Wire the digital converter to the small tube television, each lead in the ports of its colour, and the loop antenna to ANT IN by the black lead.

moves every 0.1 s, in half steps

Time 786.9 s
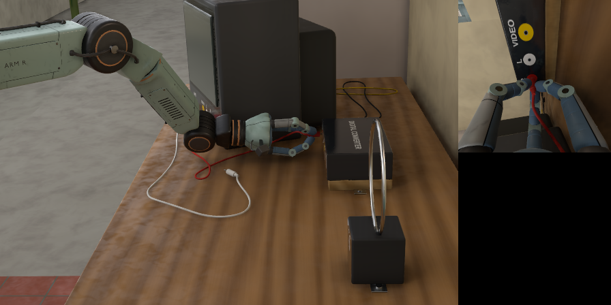C521 R531629617599511504489582556005t500486646i506505645m492505645e428560570

R518500498464500502500
R520500497464500504500
R520500497470500503500
R522502497478500503500
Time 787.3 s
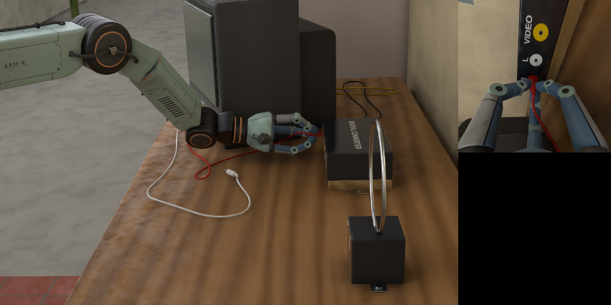C521 R533629617599513501487593534005t500486646i506506645m492506645e428561570

R516502496488500501500
hold
hold
hold
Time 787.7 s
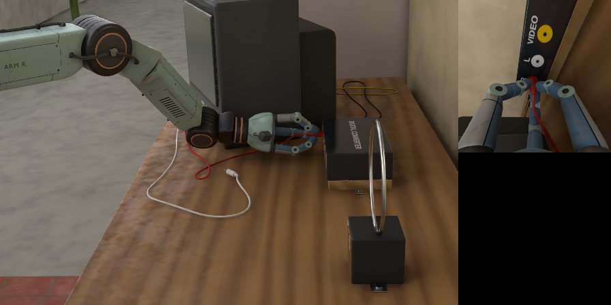C521 R533629617599513501487595529005t500487646i506506645m492506645e428561570

R518500498515500501500
R520500497529500499500
R522500497534500498500
R522502497534500498500
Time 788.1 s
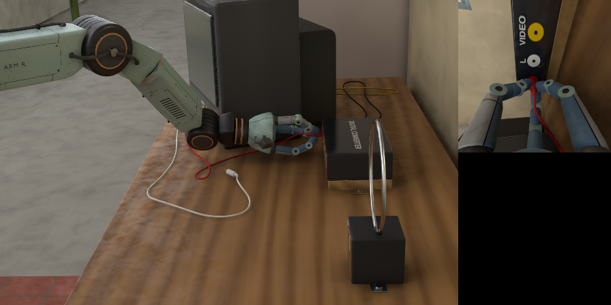C521 R533629617599512503488587547005t500487646i506506645m494507644e428561570

R522502497526500498500
R518500498514500499500
R510500498500500500500
R500500498490500502500
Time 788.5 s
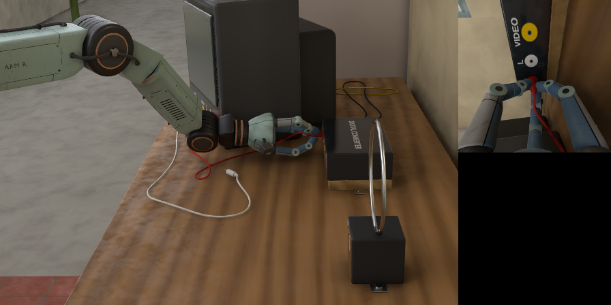C521 R533629617599511504489584552005t500487646i506507645m493507645e428561569

R496500499486502503500
R496502499486502501500t500515492i483487487m517488488
R496502499490500502500t500505497i494495496m506496496
Rt500499500i501500500m500501500
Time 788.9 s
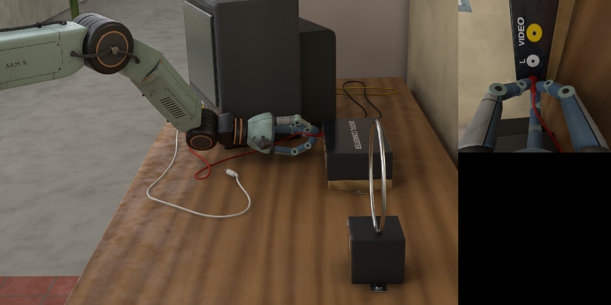C521 R532629617599513502488588545007t500485646i506507646m492506645e428560570

Rt500498500i503502500m498502500
Rt500496500i504503500m497503500
Rt500493499i510504500m492504500
Rt500493500i509503501m492503501
